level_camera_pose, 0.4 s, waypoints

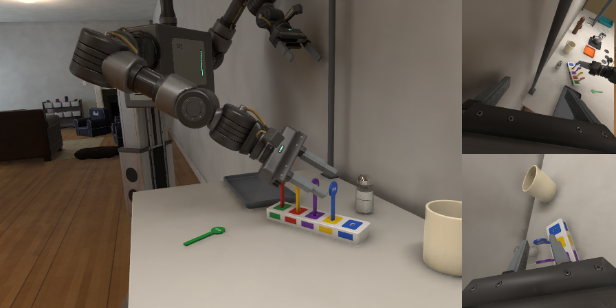R 171 210 642, 83 53 -15, -52 64 -57, 41. L 229 -44 1103, 42 65 -63, -82 -2 -57, 110. Camera 315, -1 22 98, 100 5 0
R543552411583553485448564443041 L557489526542565437418498443110

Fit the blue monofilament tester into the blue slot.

R546555410583553485448564443041
